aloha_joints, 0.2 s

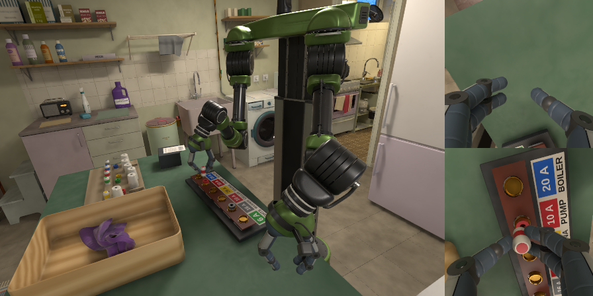R joints -32 12 122 -30 -103 -147, 478 -34 104, 0 0 -100, -96 28 0, 12, tips 0 -14 145, 12 15 147, -12 15 146. L joints 33 34 89 39 -104 125, 598 472 113, 0 0 -100, 77 -63 0, 30, tips 0 24 145, 12 -23 147, -12 -23 147. Torso joints 593. Base. Camera 902 685 529, -55 -74 -38, -78 62 -7
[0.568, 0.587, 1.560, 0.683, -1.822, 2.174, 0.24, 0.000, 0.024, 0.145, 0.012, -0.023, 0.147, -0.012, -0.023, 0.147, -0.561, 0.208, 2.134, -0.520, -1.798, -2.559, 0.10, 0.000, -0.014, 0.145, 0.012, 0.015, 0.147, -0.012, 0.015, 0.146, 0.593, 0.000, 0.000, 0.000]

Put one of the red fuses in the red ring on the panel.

[0.567, 0.587, 1.560, 0.683, -1.822, 2.174, 0.24, 0.000, 0.024, 0.146, 0.012, -0.023, 0.147, -0.012, -0.023, 0.147, -0.573, 0.199, 2.132, -0.522, -1.796, -2.543, 0.00, 0.000, -0.007, 0.142, 0.012, 0.008, 0.144, -0.012, 0.009, 0.144, 0.593, 0.000, 0.000, 0.000]
